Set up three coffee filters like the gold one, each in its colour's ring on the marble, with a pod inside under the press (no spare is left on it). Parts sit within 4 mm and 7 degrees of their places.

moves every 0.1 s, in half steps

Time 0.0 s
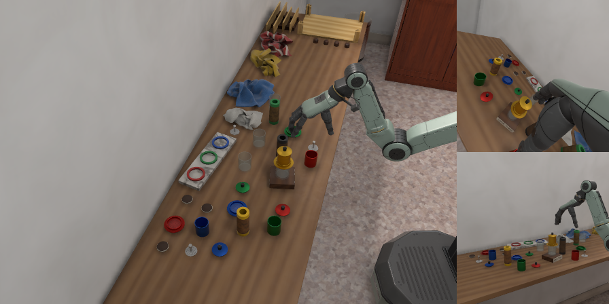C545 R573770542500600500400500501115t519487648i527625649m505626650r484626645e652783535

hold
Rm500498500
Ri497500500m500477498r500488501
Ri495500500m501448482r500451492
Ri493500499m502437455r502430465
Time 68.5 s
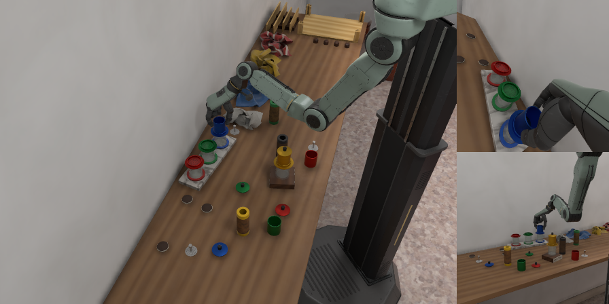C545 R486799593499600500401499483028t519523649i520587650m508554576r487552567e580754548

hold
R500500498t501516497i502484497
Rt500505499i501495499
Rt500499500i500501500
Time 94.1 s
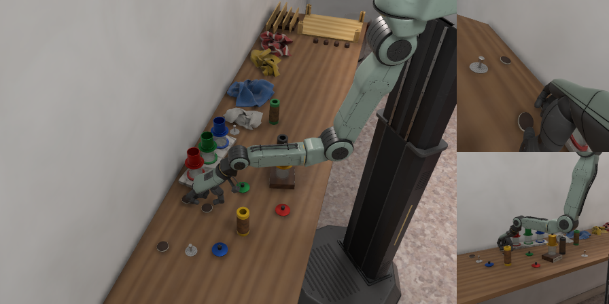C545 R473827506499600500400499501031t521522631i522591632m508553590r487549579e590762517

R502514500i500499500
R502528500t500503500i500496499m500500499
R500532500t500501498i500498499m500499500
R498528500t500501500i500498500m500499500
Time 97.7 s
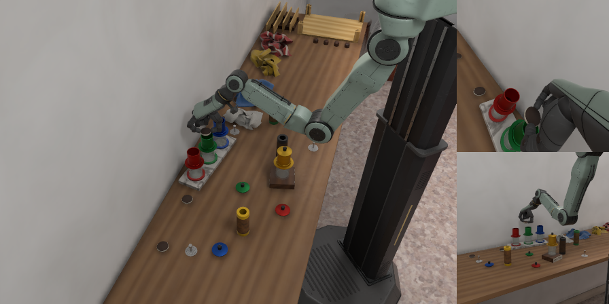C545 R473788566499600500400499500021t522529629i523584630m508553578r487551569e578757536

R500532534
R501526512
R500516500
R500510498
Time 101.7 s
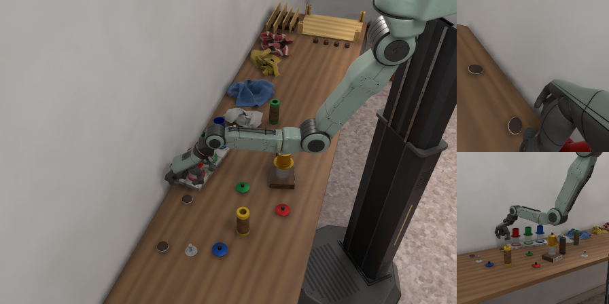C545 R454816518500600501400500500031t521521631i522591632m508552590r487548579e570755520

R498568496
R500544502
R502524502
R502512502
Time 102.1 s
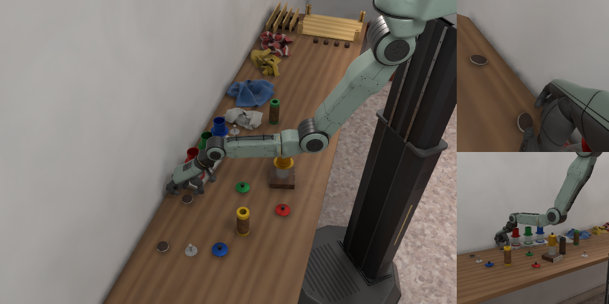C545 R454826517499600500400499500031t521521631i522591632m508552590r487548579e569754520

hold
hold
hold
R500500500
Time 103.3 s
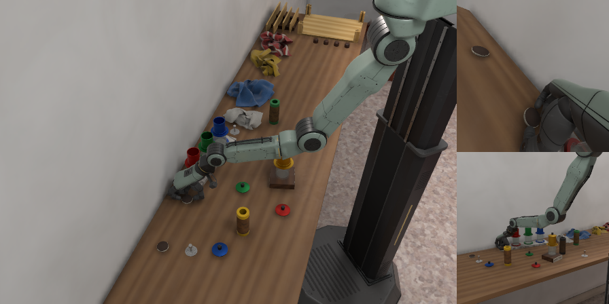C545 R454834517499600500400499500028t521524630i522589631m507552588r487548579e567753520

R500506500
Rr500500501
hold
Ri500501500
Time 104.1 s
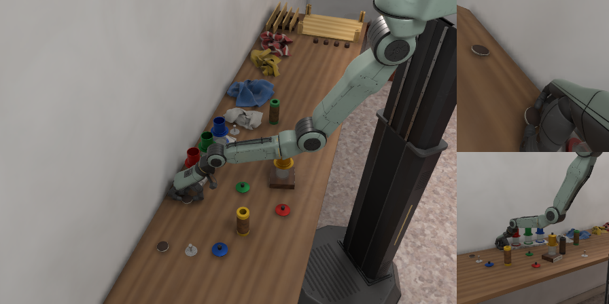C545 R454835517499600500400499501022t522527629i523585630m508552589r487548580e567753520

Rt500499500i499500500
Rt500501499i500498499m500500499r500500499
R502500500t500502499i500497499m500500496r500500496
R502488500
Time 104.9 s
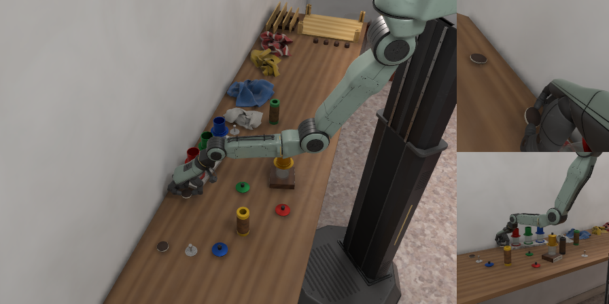C545 R454825518498600500400498501020t522528628i523583630m508552582r487549574e570755520

R504400517498496500500m500500497r500501497
R507400529498494498500
R509404541500494498500m500501498r500501498
R511412556500490498500
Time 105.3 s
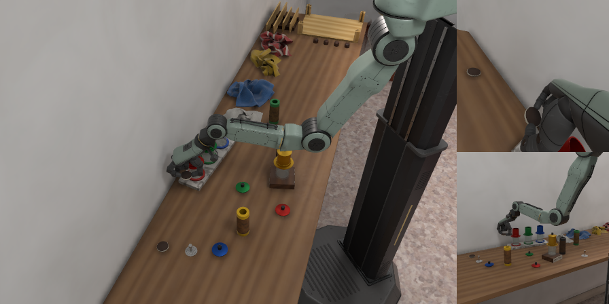C545 R455803524498600500400498497020t522528629i523583630m508553579r487550571e572755522

R516422570500488498500r500501499
R518436583500486500500
R520454589500486500500
R518488573498488498500
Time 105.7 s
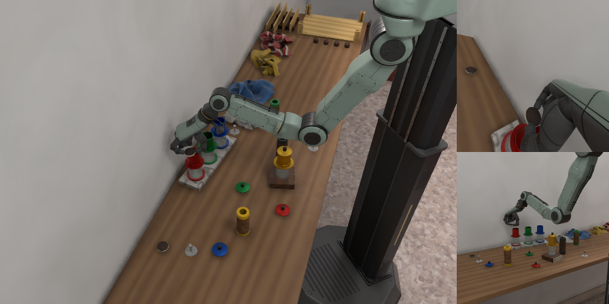C545 R459789541498600500401498487021t522529629i523583630m508553578r487550569e571754529

R512516548498492498500
R505526523
R501522506
R500512500502500500500
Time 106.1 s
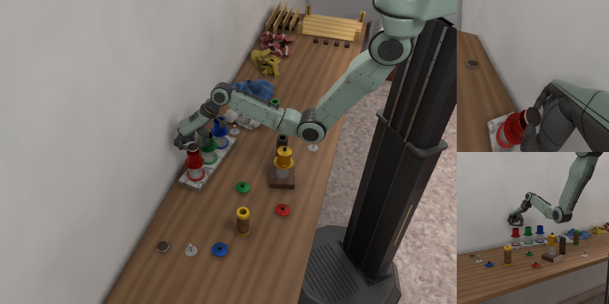C545 R461793547499600499401499484021t522529629i523583630m508553578r487550569e571754532

R500504500
hold
hold
hold
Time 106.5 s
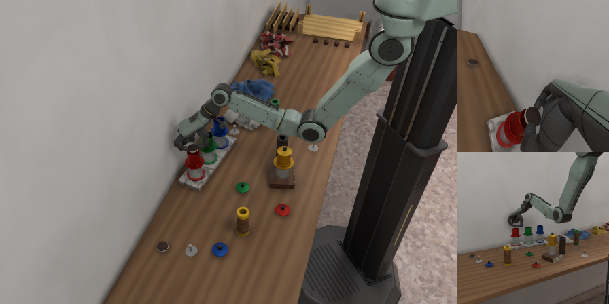C545 R461794547499600500401499484021t522529629i523583630m508553578r487550569e571754532

hold
hold
R500508500
R500514500
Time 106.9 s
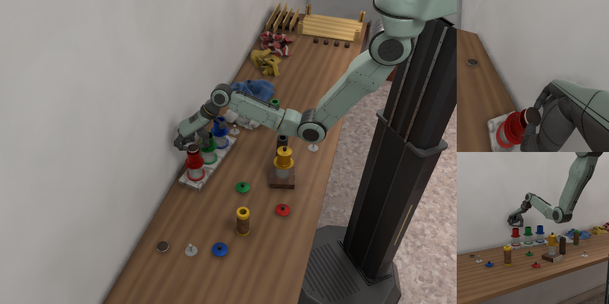C545 R461794547499600500401499484021t522529629i523583630m508553578r487550569e571754532

R500514500
R500508500
hold
R502502500
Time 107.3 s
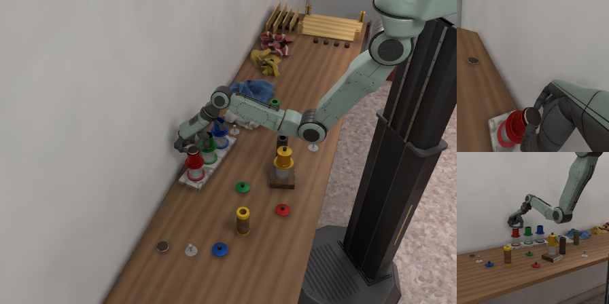C545 R461797547499600500401499484021t522529629i523583630m508553578r487550569e571754532

hold
R500500500
hold
Rt500501500i500499500
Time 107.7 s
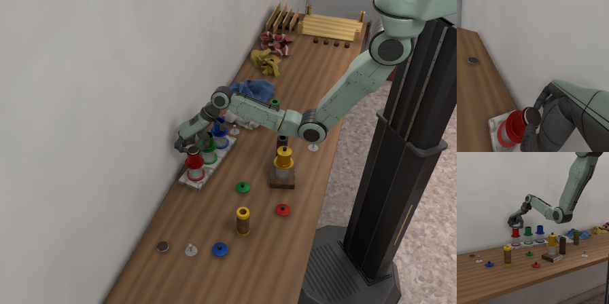C545 R461797547499600500401499484021t522529629i523583630m508553578r487550569e571754532

R500500500500498500500t500499500i500501500
hold
Rt500499500i500501500
Rt500498500
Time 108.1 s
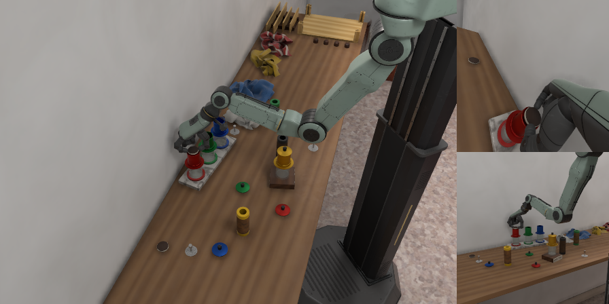C545 R461797547499600500402499483023t522527629i522585630m508553578r487550569e571754532

R500496498t500496500i500503500
R500484498t499494502i499506502m500499503r500499503
R500472496t499496502m500499507r500499506
R503462476500502498500m500500507r500499507
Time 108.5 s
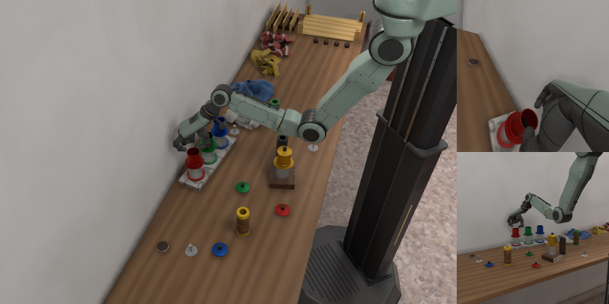C545 R461795547499600500402499483030t522522630i522590632m508553580r487550571e571754532

R504458452m500500507r500499506
R503466420500500500500m500500505r500499504
R502478396
R498490385r500500501
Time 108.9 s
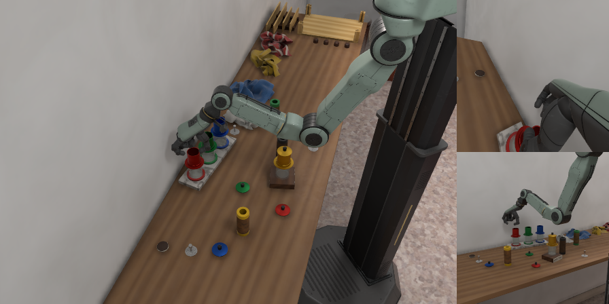C545 R462786531499600500401499484031t521522631i521591632m508552589r487548579e572755526

R490498384
R481504385
R475504386
R469506390
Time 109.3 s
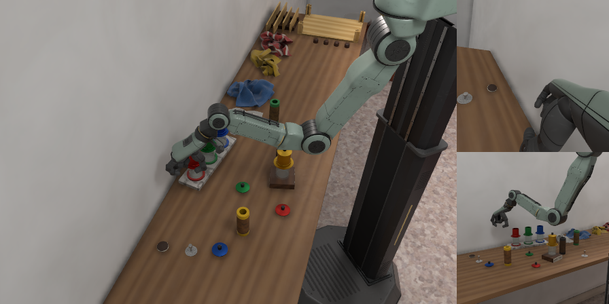C545 R459786509499600500401499484031t521522631i521591632m508552589r487548579e570754517

R461506391
R452506394
R448506397
R443506405
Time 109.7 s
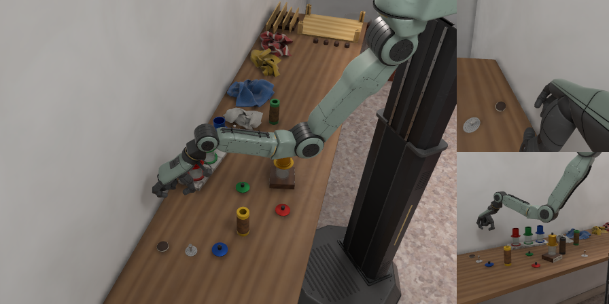C545 R448788482500600500401500483031t521522631i521591632m508552589r487548579e560748508

R442504413
R448502429
R458502449500500500500
R472500468
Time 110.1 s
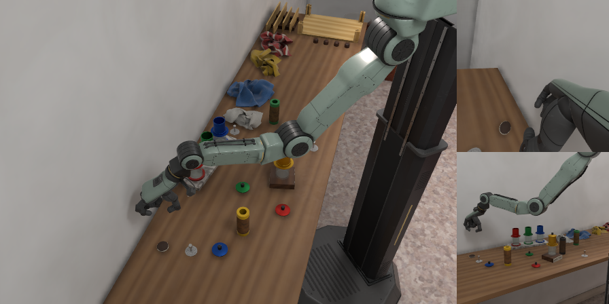C545 R437789466501600501401501483031t521522631i521591632m508552589r487548579e548738499

R484500484
R493500495
R496498500
hold
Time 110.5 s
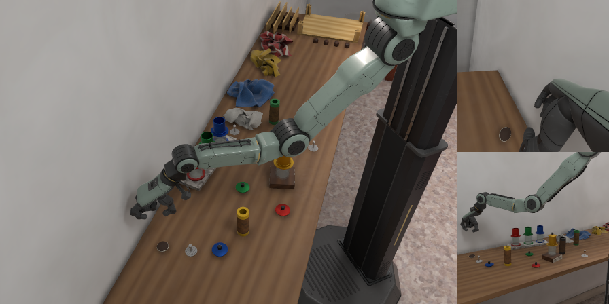C545 R435789463500600500401500483031t521522631i521591632m508552589r487548579e546736498

hold
hold
hold
hold
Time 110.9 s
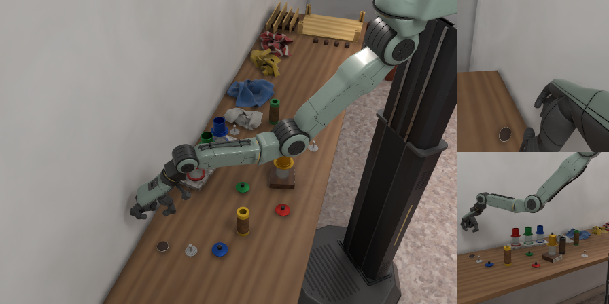C545 R435789463500600500401500483031t521522631i521591632m508552589r487548579e546736498

hold
R500504500
R500514500e500514502
R500528500e500530502
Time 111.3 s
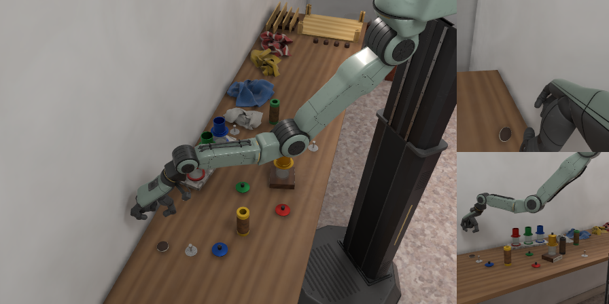C545 R435790463500600500401500483031t521522631i521591632m508552589r487548579e546737498

R500540500e500542502
R500548500e500544502
R500554500e502544502
R500548500e500542502
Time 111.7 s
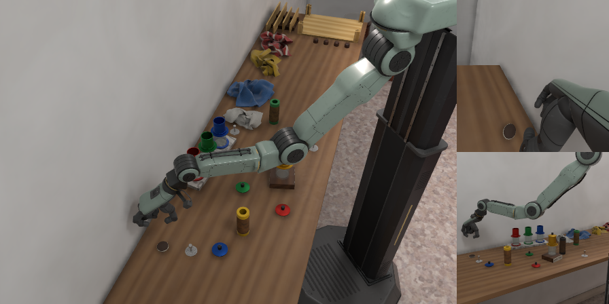C545 R435800463500600500401500483031t521522631i521591632m508552589r487548579e546746498

R500540500e500542502
R500540500e500542500
R500540500e500542500
R500540500e500542500
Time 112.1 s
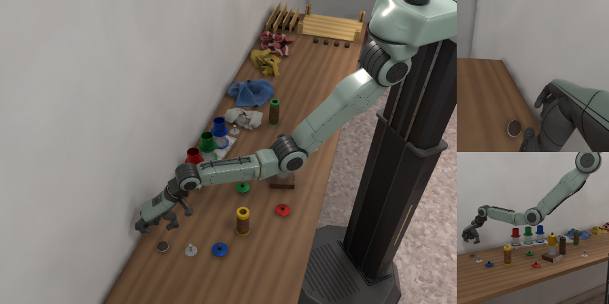C545 R435809463500600500401500483031t521522631i521591632m508552589r487548579e546755498

R500540500e500542500
R500540500e500542500
R500536500e500542500
R500528500e500540500
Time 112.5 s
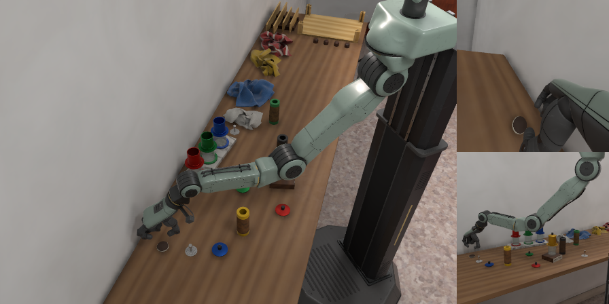C545 R435819463500600500401500483031t521522631i521591632m508552589r487548579e546765498

R500514500e500524500
hold
hold
hold
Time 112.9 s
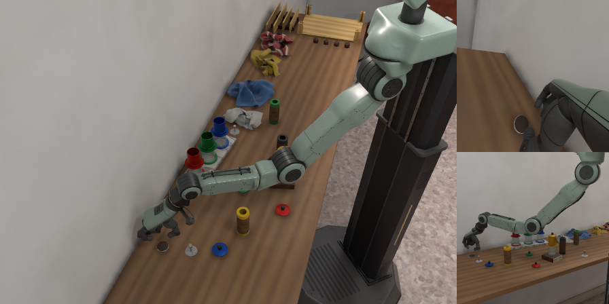C545 R435821463500600500401500483031t521522631i521591632m508552589r487548579e546768498

hold
R500510500
R500516500498500500500
R502518500
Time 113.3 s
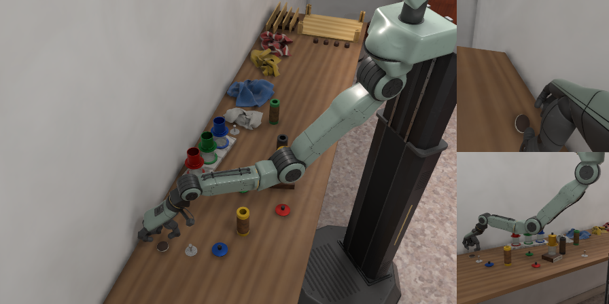C545 R435823463500600500401500483031t521522631i521591632m508552589r487548579e546768498

R500518500500500502500
R500520500
R502518500
R500510500
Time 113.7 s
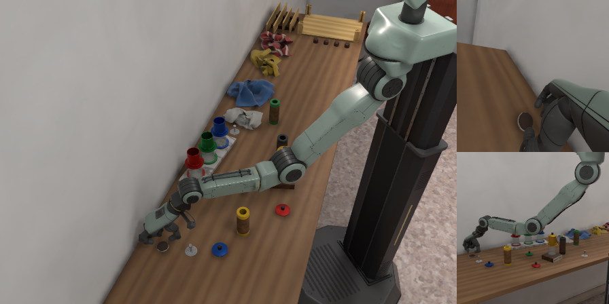C545 R435827463500600500401499483031t521522631i521591632m508552589r487548579e546768498

R500504500
R500502500
hold
hold
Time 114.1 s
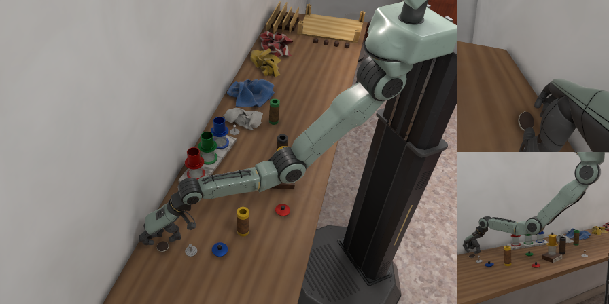C545 R435827463499600500401499483031t521522631i521591632m508552589r487548579e546768498

hold
R500514500t500501500i500499500
R502528500t500503499i500497499m500500499r500500499
R502532500t501501498i501499498m500500501r500500501
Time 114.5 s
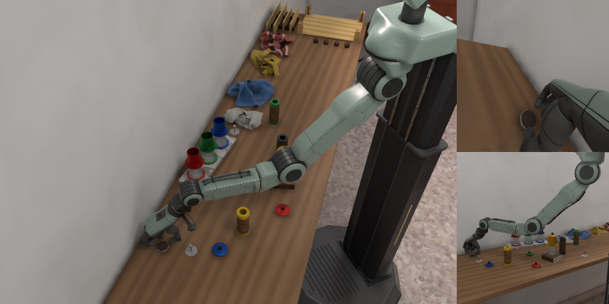C545 R435830463500600500401500483030t521523630i522590632m508552589r487548579e546768498

R500528500t500501500i500499500m500500501r500500501
R500520500t500503500i500498500m500500498r500500498
R500514500500500502500t500500499i500499499m500501500r499500500
Rt501500500i500500499m501500500
